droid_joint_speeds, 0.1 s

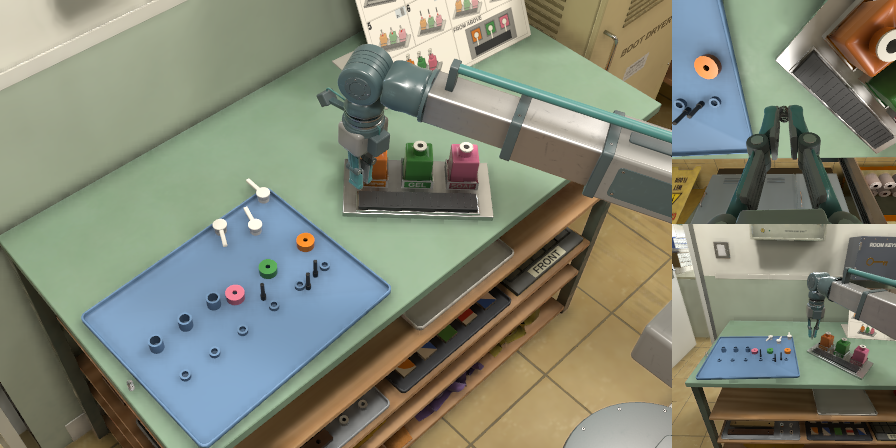R joints -25 94 111 111 0 -94 -155, 667 286 126, 0 0 -100, 0 -100 0, 8. Torso joints 612. Base. Camera -8 992 1184, 46 -44 -77, -68 -73 1

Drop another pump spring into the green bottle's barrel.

[0.34, 0.07, -0.044, -0.044, 0.02, -0.05, -0.14, 0.93, 0.000, 0.000, 0.000, 0.00]
